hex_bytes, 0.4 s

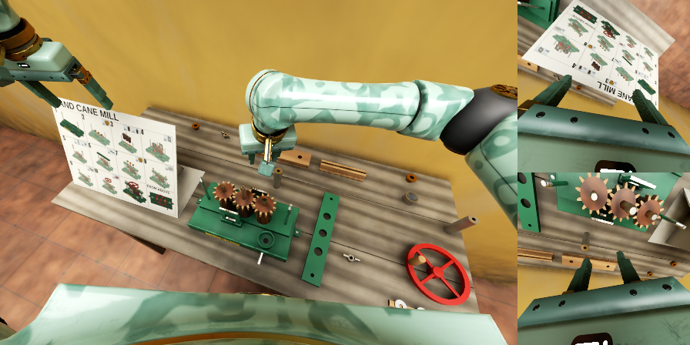R 11 395 317, -7 97 23, -99 -3 -16, 46. L -398 280 384, 0 99 15, -100 -1 6, 110. Base. Camera 620, 0 82 57, 100 0 0

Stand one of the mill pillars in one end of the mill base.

6D0566B237726FC51A943800800800800800800000800800800
